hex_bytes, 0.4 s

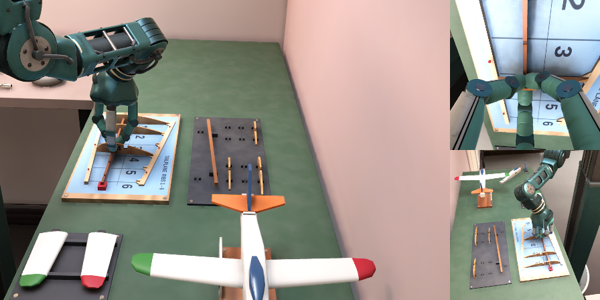R -211 563 1028, -6 99 -8, 87 1 -49, 0, tips 0 -6 151, 6 3 152, -9 5 153. Base. Camera 598, 2 49 87, 100 -4 0

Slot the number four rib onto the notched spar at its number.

800800800800800800E5C8006628BF9B890393163790892D800800800
